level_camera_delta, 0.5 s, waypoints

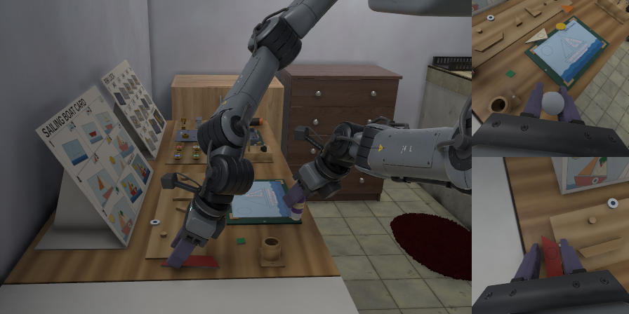R -107 480 730, -49 86 12, 3 -12 99, 39. L 138 412 845, -40 78 49, 77 0 63, 29. Base. Camera 508, 1 35 94, 100 -2 0

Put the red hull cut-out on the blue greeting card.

R500506500500500500497 L501499501500500500487 B500500500
